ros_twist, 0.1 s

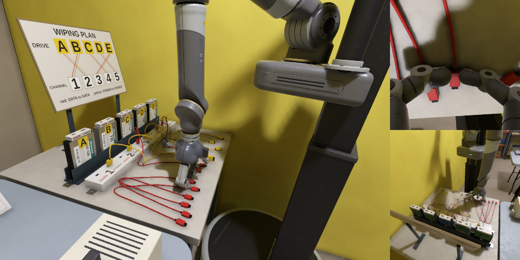R 282 283 8, 2 -6 -100, 27 -96 6, 9, tips 0 -17 159, 30 125 157, 0 15 161, -30 125 157. Base. Camera -53 755 454, 52 -76 -39, -80 -59 8

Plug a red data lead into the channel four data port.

twist: {linear: {x: 0.000, y: 0.000, z: 0.000}, angular: {x: 0.00, y: 0.00, z: 0.00}}
gripper: {position: 0.000}
thumb: {thumb_x: 0.000, thumb_y: 0.000, thumb_z: 0.000}
index: {index_x: 0.000, index_y: -0.020, index_z: 0.010}
middle: {middle_x: 0.000, middle_y: -0.011, middle_z: -0.006}
ring: {ring_x: 0.000, ring_y: -0.038, ring_z: 0.037}
cmd_vel: {linear: {x: 0.000, y: 0.000}, angular: {z: 0.00}}
